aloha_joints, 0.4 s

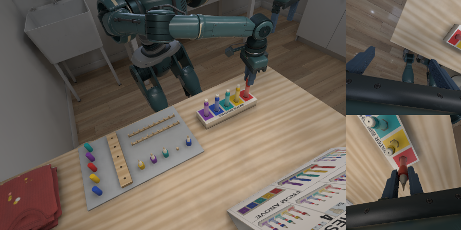R joints 101 -1 -109 65 -71 77 1, 508 51 125, 0 1 -100, -88 48 0, 20. L joints 103 54 -87 98 -81 102 -135, 463 278 244, 0 0 -100, 0 -100 0, 110. Torso joints 364. Base. Camera 829 -492 640, -57 32 -75, 62 77 -14
[1.796, 0.951, -1.516, 1.710, -1.405, 1.787, -2.361, 1.00, 1.764, -0.025, -1.911, 1.133, -1.239, 1.344, 0.017, 0.18, 0.364, 0.000, 0.000, 0.000]

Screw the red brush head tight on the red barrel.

[1.796, 0.951, -1.516, 1.709, -1.405, 1.787, -2.361, 1.00, 1.819, -0.053, -2.011, 1.125, -1.132, 1.289, 0.969, 0.13, 0.364, 0.000, 0.000, 0.000]
